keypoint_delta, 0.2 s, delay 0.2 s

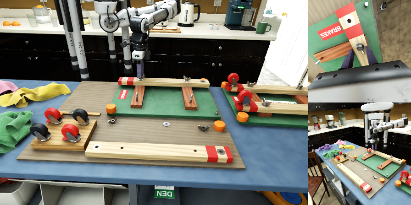R -60 363 837, 0 100 1, 17 -1 99, 35. Base. Camera 1263, 1 54 84, 100 -2 0

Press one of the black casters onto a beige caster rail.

R464469450499500488500499510
